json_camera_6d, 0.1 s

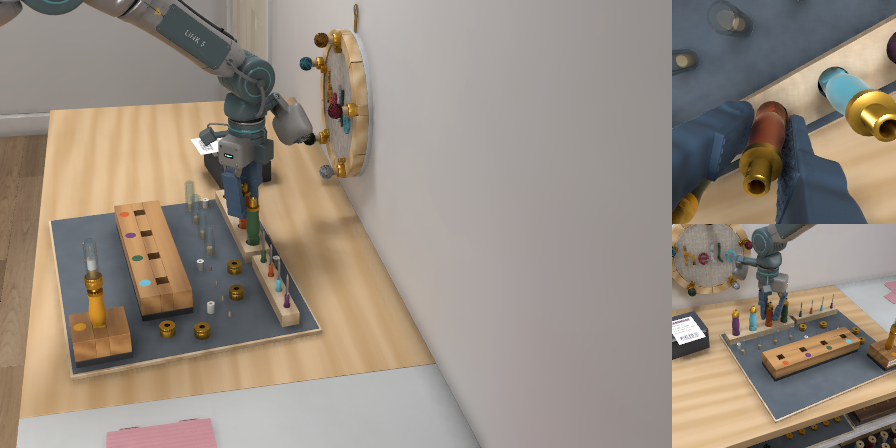R -159 -33 1538, -4 86 50, 44 -44 78, 23. Base. Camera 822, 4 -86 -51
{"arm": {"position": [-0.159, -0.033, 1.538], "rotation": [-0.898, -0.250, 0.362, 0.438, -0.439, 0.784], "gripper": 0.023}, "base": [0.000, 0.000, 0.000]}

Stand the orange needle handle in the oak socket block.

{"arm": {"position": [-0.159, -0.033, 1.538], "rotation": [-0.898, -0.250, 0.362, 0.438, -0.440, 0.784], "gripper": 0.000}, "base": [0.000, 0.000, 0.000]}
